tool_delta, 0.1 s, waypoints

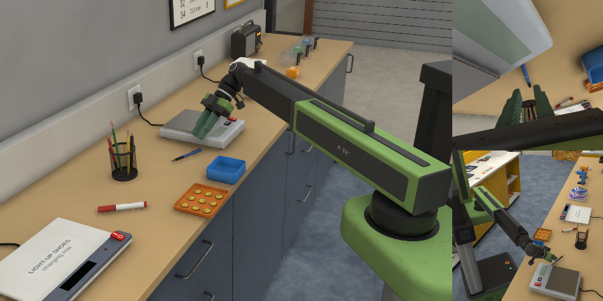R -96 716 1524, -54 70 -47, 65 0 -76, 24. Camera 785, 0 46 89, 100 0 0

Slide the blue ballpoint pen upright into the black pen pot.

R505499507500500501500
